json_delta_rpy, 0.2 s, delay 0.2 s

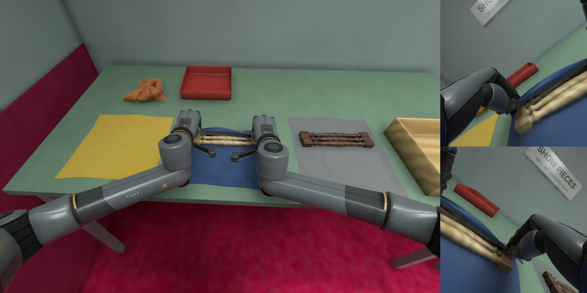R 622 -122 45, 55 -4 -83, 83 -7 55, 0, tips 15 39 124, 24 49 124, 6 50 125, -13 48 121. L 645 82 47, 55 -4 -83, -83 4 -55, 0, tips 16 -39 124, 24 -53 125, 6 -52 125, -13 -48 121. Base. Head 0 49. Camera 129 0 537, 66 0 -75, 0 -100 0

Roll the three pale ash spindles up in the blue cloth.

{"right": {"position": {"x": -4.7, "y": 0.2, "z": -0.6}, "rotation": {"roll": 0.0, "pitch": -0.3, "yaw": 0.0}}, "left": {"position": {"x": -5.6, "y": 0.3, "z": -0.8}, "rotation": {"roll": 0.0, "pitch": -0.5, "yaw": 0.3}}}
